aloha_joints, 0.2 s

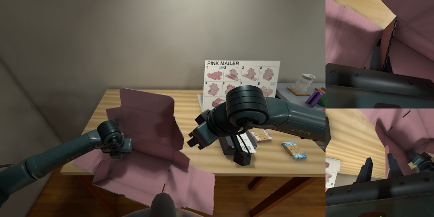R joints 70 46 -70 134 -115 88 44, 387 -104 220, 35 22 -91, -61 79 -4, 36. L joints 41 38 -62 102 -138 84 -127, 460 176 17, 22 1 -98, -3 -100 -2, 3. Torso joints 436. Base. Head 0 40. Camera 113 0 574, 77 0 -64, 0 -100 0
[0.721, 0.665, -1.088, 1.774, -2.400, 1.466, -2.222, 0.02, 1.227, 0.804, -1.217, 2.332, -2.004, 1.535, 0.773, 0.33, 0.436, 0.000, 0.000, 0.000, 0.001, 0.701]

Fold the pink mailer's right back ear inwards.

[0.710, 0.658, -1.090, 1.749, -2.376, 1.439, -2.244, 0.00, 1.254, 0.648, -1.198, 2.244, -1.981, 1.657, 1.084, 0.33, 0.436, 0.000, 0.000, 0.000, 0.002, 0.701]
